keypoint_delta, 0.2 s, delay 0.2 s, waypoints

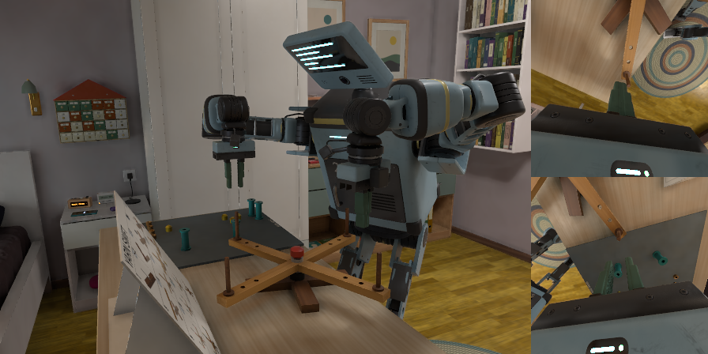R -95 258 1091, -2 100 0, -94 -2 -35, 22. L 187 263 756, -1 100 1, 77 0 64, 0. Base. Camera 482, -1 22 98, 100 3 0

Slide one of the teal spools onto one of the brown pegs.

R500500499501501500501501500 L500501500501500499501500499 B501558397
